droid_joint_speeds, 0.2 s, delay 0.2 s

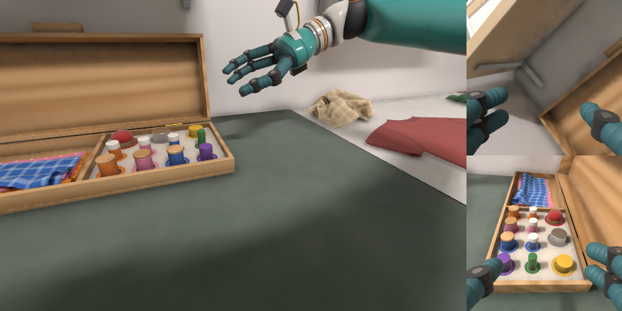R joints 48 64 -18 89 123 -65 14, 546 -211 140, 18 88 -44, 98 -13 13, 75, tips 0 -47 146, 12 46 147, -12 45 147. L joints 15 2 9 139 14 -27 35, 506 256 250, 97 -4 25, 15 -70 -70, 66, tips 0 42 146, 12 -41 147, -12 -41 147. Torso joints 414. Base. Head -24 30. Camera 183 -37 209, 79 -35 -50, -41 -91 0

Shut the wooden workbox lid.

[0.05, -0.20, 0.07, -0.28, 0.12, 0.15, 0.12, 0.40, 0.000, 0.000, 0.000, 0.000, 0.000, 0.000, 0.000, 0.000, 0.000, 0.00, 0.00, 0.00, 0.00, 0.00, 0.00, 0.00, 0.47, 0.000, 0.000, 0.000, 0.000, 0.000, 0.000, 0.000, 0.000, 0.000, 0.000, 0.000, 0.000, 0.00, 0.00, 0.00]
